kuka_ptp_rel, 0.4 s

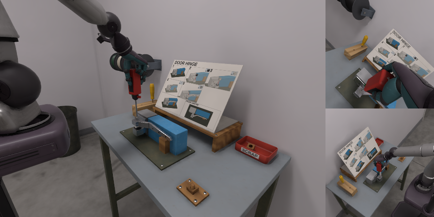R joints 25 -2 31 126 18 21 -22, 445 76 277, -1 2 -100, 97 23 -1, 36, tips 15 20 124, 23 70 125, 5 72 125, -10 44 56, -22 42 51. Torso joints 775. Base. Camera 117 -547 416, 57 74 -35, 79 -61 -1

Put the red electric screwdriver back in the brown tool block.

PTP_REL {A1 0.00, A2 -0.57, A3 -0.22, A4 -0.52, A5 0.13, A6 1.09, A7 -0.02}
GRIP(21.2)
SET_thumb({thumb_x -11.6, thumb_y -0.9, thumb_z 1.7})
SET_middle({middle_x 1.8, middle_y 0.4, middle_z 0.6})
SET_base({forward 0.3, left -0.2, turn_left -0.01})
